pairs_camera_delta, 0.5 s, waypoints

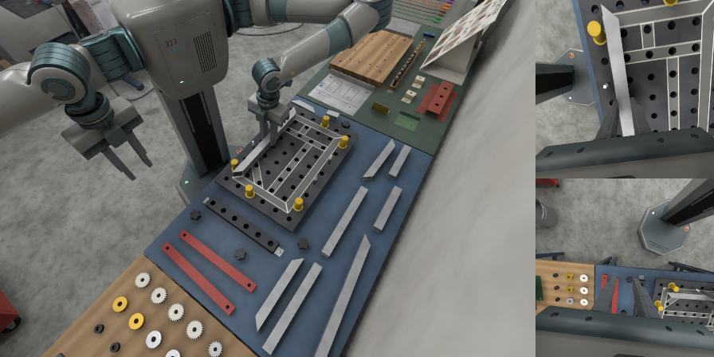R -315 -26 613, 3 53 85, 63 -67 40, 38. L 4 -139 897, 2 53 85, 81 49 -32, 25. Base. Camera 755, -2 -53 -85

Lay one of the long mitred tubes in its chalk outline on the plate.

R: position x=+0 y=+0 z=+0 | L: position x=-4 y=+0 z=+5 rotation rx=-0.1 ry=+0.0 rz=+0.0 grip=-12 | base forward=+0 left=+0 turn_left=+0.0
